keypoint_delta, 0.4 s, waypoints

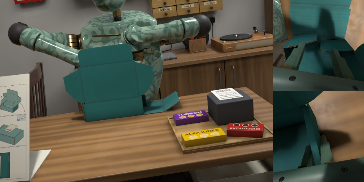R -253 434 1320, 0 88 -47, -100 0 1, 9. L -35 381 1340, 0 100 0, -17 0 -99, 54. Base. Camera 1300, -4 28 96, 99 13 0

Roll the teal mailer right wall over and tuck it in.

R498503500497494489506493488 L501510498500500508499499499 B500500500
